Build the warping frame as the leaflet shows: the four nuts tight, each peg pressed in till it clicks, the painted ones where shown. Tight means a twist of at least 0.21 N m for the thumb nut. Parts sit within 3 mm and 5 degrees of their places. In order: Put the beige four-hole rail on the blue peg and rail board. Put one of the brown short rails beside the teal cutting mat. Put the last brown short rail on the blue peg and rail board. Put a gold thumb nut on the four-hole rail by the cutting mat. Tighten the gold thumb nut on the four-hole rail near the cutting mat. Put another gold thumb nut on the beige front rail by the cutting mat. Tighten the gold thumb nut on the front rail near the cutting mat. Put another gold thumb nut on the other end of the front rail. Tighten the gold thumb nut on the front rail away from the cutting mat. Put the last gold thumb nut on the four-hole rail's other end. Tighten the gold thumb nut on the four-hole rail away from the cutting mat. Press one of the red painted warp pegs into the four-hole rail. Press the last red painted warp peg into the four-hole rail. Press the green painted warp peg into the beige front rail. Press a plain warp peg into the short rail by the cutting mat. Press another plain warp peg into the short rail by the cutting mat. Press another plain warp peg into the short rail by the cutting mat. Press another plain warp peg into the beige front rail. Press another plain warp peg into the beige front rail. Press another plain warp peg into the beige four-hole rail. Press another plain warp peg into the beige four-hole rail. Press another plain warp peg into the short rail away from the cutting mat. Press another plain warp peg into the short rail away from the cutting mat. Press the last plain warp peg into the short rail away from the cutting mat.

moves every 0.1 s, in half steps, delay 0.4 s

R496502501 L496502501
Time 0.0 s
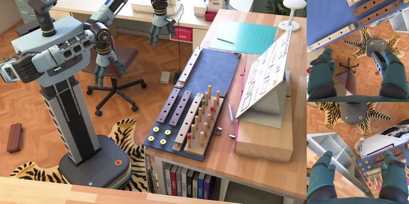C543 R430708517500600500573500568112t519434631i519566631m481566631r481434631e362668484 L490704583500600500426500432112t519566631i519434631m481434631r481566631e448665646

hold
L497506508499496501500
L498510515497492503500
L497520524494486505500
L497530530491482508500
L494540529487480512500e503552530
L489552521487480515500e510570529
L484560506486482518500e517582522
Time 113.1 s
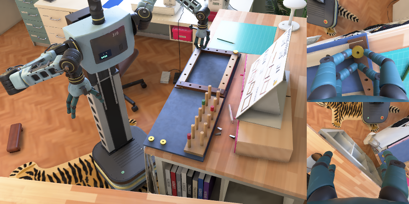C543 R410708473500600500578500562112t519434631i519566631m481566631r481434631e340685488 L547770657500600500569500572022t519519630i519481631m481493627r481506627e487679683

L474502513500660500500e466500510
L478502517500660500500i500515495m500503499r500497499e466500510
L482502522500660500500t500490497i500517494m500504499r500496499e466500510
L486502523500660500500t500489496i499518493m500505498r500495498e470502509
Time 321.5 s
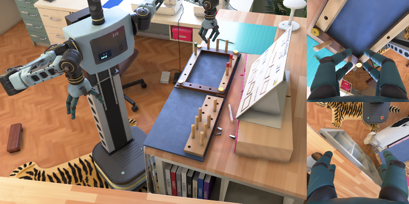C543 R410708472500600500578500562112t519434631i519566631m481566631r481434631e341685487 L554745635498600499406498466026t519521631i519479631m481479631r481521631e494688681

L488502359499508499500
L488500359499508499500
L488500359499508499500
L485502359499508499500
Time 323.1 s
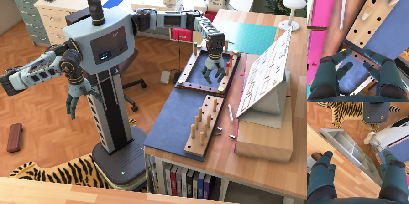C543 R410708472500600500578500562112t519434631i519566631m481566631r481434631e340685487 L549745546498600501402499481026t519521631i519479631m481479631r481521631e531705616

hold
L500504497499502499500
hold
L500502503
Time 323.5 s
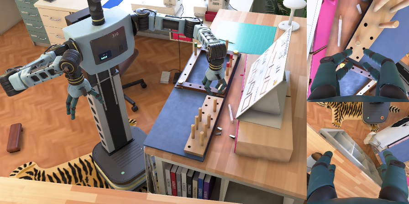C543 R409708472500600500578500562112t519434631i519566631m481566631r481434631e340685487 L547746526499600501401499485024t519520631i519480631m481480631r481520631e528705600

hold
hold
hold
hold
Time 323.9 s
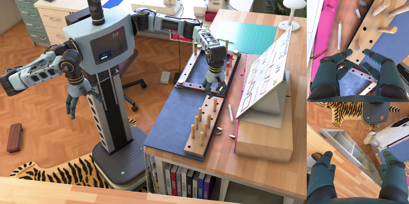C543 R409708472500600500578500562112t519434631i519566631m481566631r481434631e340685487 L547747524500600500401500487024t519520631i519480631m481480631r481520631e528705598

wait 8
L500512506
L501524507
L501534507
L501538504
L500536503
L500532503t500495500i500505500m500505500r500496500
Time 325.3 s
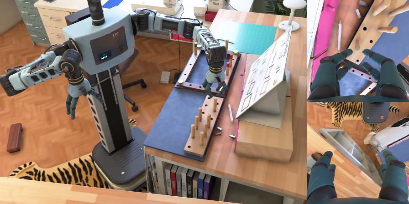C543 R409708472500600500578500562112t519434631i519566631m481566631r481434631e340685487 L548747524500600500401500487024t519520631i519480631m481480631r481520631e528705598

L500522503
Lt500495500i500505500m500505500r500496500
Lt500495500i500505500m500505500r500496500
Li500505500m500504500r500496500
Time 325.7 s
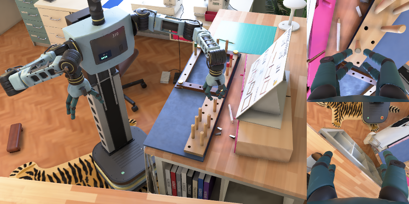C543 R409708472500600500578500562112t519434631i519566631m481566631r481434631e340685487 L548753525500600500401500487024t519520631i519480631m481480631r481520631e528707599

L497498503t500500499i500501500r500496500
L499490501t500493497i500510496m500508497r500492497
L499476501t500482491i500526486m500523487r500478488
L498462510t500474486i500537475m500534477r500468478
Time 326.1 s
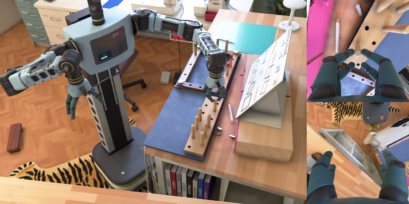C543 R409708472500600500578500562112t519434631i519566631m481566631r481434631e340685487 L548755525500600500401500487014t519515631i519484631m481485631r481516631e528708599

L491460543i500537474m500528479
L482466584i500537475m500527481r500474482
L475478618
L472488636501500499500
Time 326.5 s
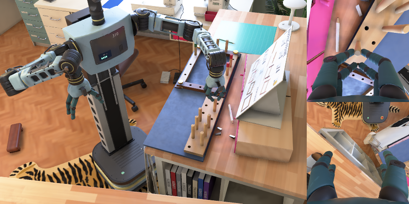C543 R410708472500600500578500562112t519434631i519566631m481566631r481434631e340685487 L548754525500600500401500487010t519512630i519486631m481494628r481507628e528708599

L471496643501500499500
L468500643
L468502643
L468502643
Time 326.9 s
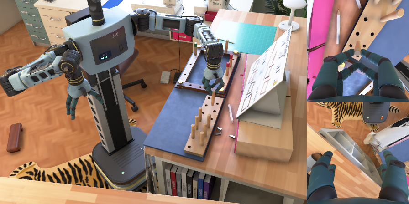C543 R409708472500600500578500562112t519434631i519566631m481566631r481434631e340685487 L546748532501600500401501487008t519511630i519487631m481496628r481506627e531706610

L468502643503500500500
L466502644
L466502644
L468502643
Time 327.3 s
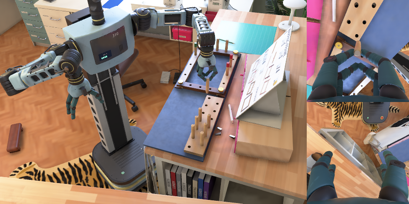C543 R410708472500600500578500562112t519434631i519566631m481566631r481434631e340685487 L541747557502600499401502487008t519511630i519487631m481496628r481506627e530705633

L468502643503500500500
L468502643e384446614
L467502641501500499500e369454603
L467502639e358464591
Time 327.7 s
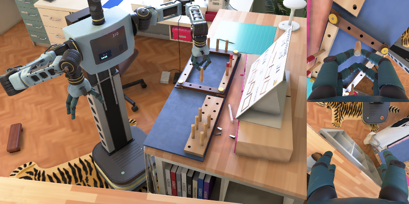C543 R410708472500600500578500562112t519434631i519566631m481566631r481434631e340685487 L536747579503600499401503487008t519511630i519487631m481496628r481506627e522699655

L470502627
L472504612
L479504587
L484504560
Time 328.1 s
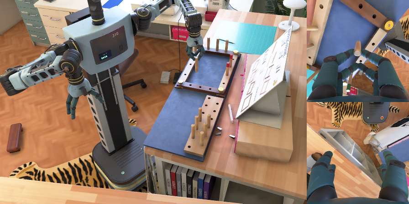C543 R410708472500600500578500562112t519434631i519566631m481566631r481434631e340685487 L532747602504600500401504487008t519511630i519487631m481496628r481506627e504690674

L491502535
hold
hold
hold
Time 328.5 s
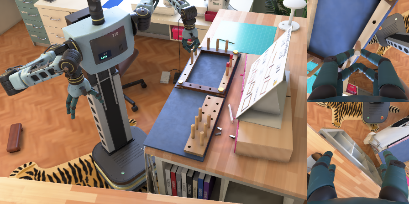C543 R409708472500600500578500562112t519434631i519566631m481566631r481434631e341685487 L527747621504600500401504487008t519511630i519487631m481496628r481506627e484685685

hold
hold
hold
hold
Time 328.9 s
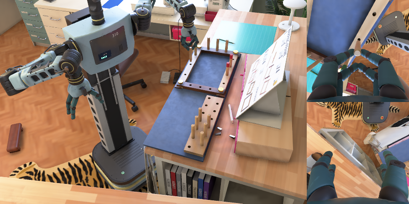C543 R410708472500600500578500562112t519434631i519566631m481566631r481434631e341685487 L526747625504600500401504487008t519511630i519487631m481496628r481506627e479685686

hold
L499506501
L497508497
L497512494
L496514493
L497514494
L497516497
L497516500
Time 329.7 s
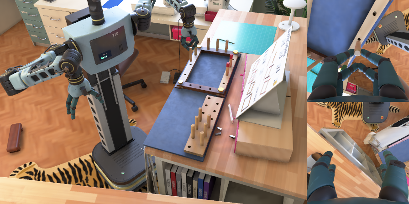C543 R410708472500600500578500562112t519434631i519566631m481566631r481434631e341685487 L526747625504600500401504487008t519511630i519487631m481496628r481506627e479685686

L499516501
L499514501
L499514501t500477488i500537474m500526481
L499516501
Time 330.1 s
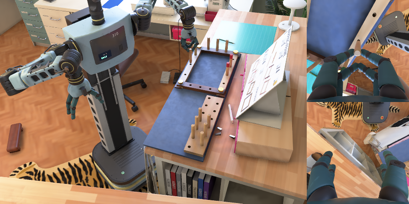C543 R410708472500600500578500562112t519434631i519566631m481566631r481434631e341685487 L526749624504600500401504487008t519511630i519487631m481496628r481506627e480685685

L499516501
hold
hold
hold
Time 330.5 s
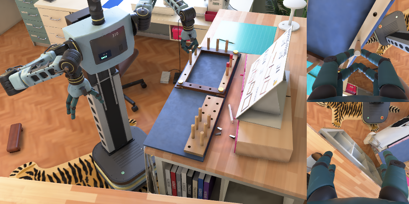C543 R410708472500600500578500562112t519434631i519566631m481566631r481434631e341685487 L526751624504600500401504487008t519511630i519487631m481496628r481506627e481684685

L500512503
L500514503t500482492i500530483m500521487r500479488
Lt500494497i500511495m500508496r500493496
L500506503t500501500i500499500m500499500r500501500
